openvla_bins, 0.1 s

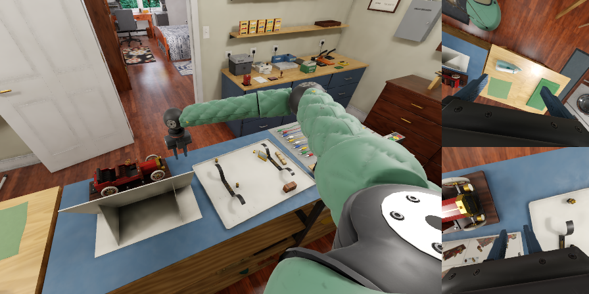R -191 39 927, 0 75 66, 89 -30 34, 34. L -764 167 7, 0 75 66, -83 37 -42, 110. Base. Head -34 41. Camera 790, 1 -75 -66

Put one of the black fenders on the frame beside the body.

150 136 123 128 128 128 79 128 128 128 128 128 128 255 128 128 128 128 128
